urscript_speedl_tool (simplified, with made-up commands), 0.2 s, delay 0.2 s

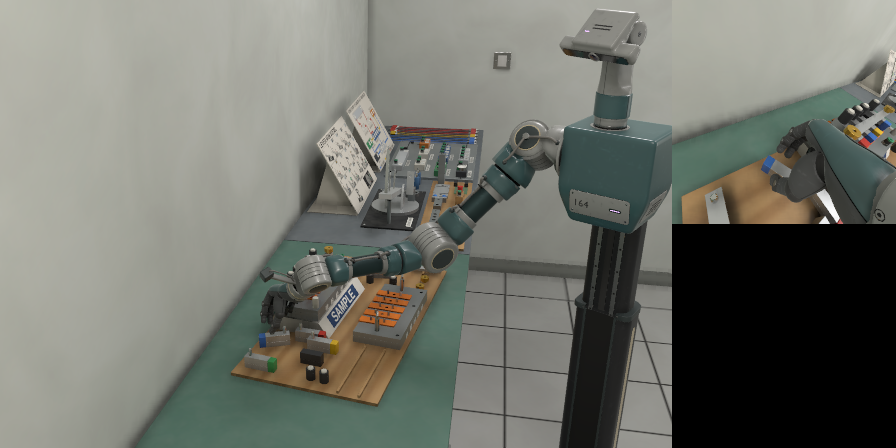R -171 885 1528, -33 94 -6, -33 -6 94, 31, tips 15 23 124, 24 70 125, 6 70 125, -10 40 66, -21 39 60. Base. Camera 959, 0 38 93, 100 1 0

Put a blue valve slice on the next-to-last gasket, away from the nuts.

speedl(in_tool([-0.018, 0.007, 0.043, 0.01, 0.05, 0.16]), a=5)
rq_move(171)
set_thumb([0.000, 0.000, 0.000])
set_index([0.000, 0.000, 0.000])
set_middle([0.000, 0.000, 0.000])
set_ring([0.000, 0.000, 0.000])
set_little([0.000, 0.000, 0.000])
set_base([0.000, 0.000, 0.00])
